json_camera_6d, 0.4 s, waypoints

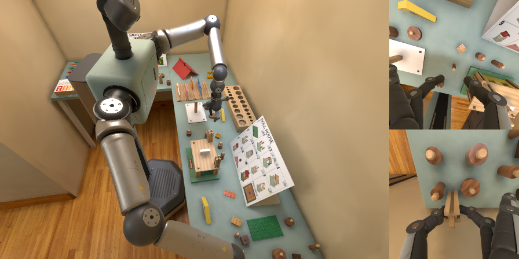R 107 595 754, 0 70 71, 97 -16 16, 15, tips 0 -19 144, 23 94 136, 0 14 145, -23 98 133. L 116 -81 1147, -2 63 78, 36 73 -58, 37, tips 0 28 145, 23 -103 129, 0 -27 147, -23 -102 129. Base. Camera 1035, 2 -63 -78
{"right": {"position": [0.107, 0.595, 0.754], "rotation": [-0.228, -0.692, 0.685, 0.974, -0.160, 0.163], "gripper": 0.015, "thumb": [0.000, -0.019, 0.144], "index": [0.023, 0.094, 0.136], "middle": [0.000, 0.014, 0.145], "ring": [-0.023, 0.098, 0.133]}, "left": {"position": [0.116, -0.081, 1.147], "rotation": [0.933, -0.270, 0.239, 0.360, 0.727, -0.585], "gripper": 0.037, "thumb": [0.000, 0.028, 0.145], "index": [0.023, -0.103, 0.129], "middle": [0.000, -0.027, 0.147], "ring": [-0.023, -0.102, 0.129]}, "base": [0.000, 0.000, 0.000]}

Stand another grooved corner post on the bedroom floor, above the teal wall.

{"right": {"position": [0.109, 0.582, 0.739], "rotation": [-0.237, -0.691, 0.683, 0.972, -0.166, 0.169], "gripper": 0.001, "thumb": [0.000, 0.004, 0.133], "index": [0.023, 0.089, 0.140], "middle": [0.000, -0.019, 0.127], "ring": [-0.023, 0.090, 0.139]}, "left": {"position": [0.116, -0.081, 1.147], "rotation": [0.933, -0.270, 0.239, 0.360, 0.727, -0.585], "gripper": 0.038, "thumb": [0.000, 0.029, 0.145], "index": [0.023, -0.102, 0.129], "middle": [0.000, -0.027, 0.147], "ring": [-0.023, -0.102, 0.129]}, "base": [0.000, 0.000, 0.000]}
